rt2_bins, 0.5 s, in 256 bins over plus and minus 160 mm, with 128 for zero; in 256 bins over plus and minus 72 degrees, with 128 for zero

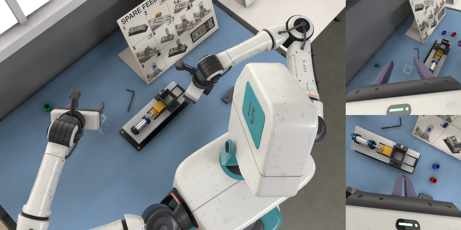R 383 -89 108, 15 8 -99, 47 -88 0, 8. L 491 240 219, 52 -37 -77, -58 -82 0, 72. Base. Camera 0 277 1197, 30 -24 -92, -53 -85 4

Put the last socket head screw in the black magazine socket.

0 138 166 118 128 128 106 255 128 128 128 128 128 128 111 128 128 128
